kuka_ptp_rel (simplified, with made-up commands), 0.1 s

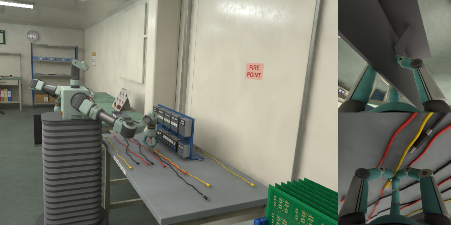R joints 59 41 -58 93 113 -125 -100, 518 -260 19, 0 3 -100, -99 -13 0, 4, tips 0 -11 133, 8 6 133, -6 6 129. L joints 78 147 -106 112 -122 68 -136, -64 678 51, -2 25 -97, 3 -97 -25, 0, tips 0 7 146, 5 -6 146, -4 -6 145. Torso joints 373. Base. Camera -179 -2113 650, 40 90 -18, 91 -40 6

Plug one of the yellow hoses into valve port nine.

R: PTP_REL {A1 1.15, A2 0.39, A3 0.12, A4 0.08, A5 1.86, A6 -1.40, A7 0.82}
R: GRIP(0.0)
L: GRIP(57.4)
